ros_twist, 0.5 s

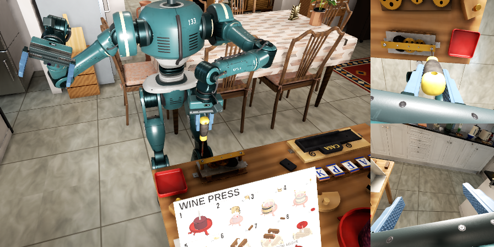R 403 -468 475, 90 -17 -41, 3 -90 43, 110. L 488 -8 251, 0 -2 -100, -14 -99 2, 33. Base. Camera 1154 -261 816, -76 21 -61, 28 96 -1

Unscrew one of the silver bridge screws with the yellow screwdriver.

right_twist: {linear: {x: 0.000, y: 0.000, z: 0.000}, angular: {x: 0.00, y: 0.00, z: 0.00}}
right_gripper: {position: 0.110}
left_twist: {linear: {x: -0.001, y: 0.000, z: -0.020}, angular: {x: 0.00, y: 0.00, z: -0.04}}
left_gripper: {position: 0.000}
cmd_vel: {linear: {x: 0.000, y: 0.000}, angular: {z: 0.000}}
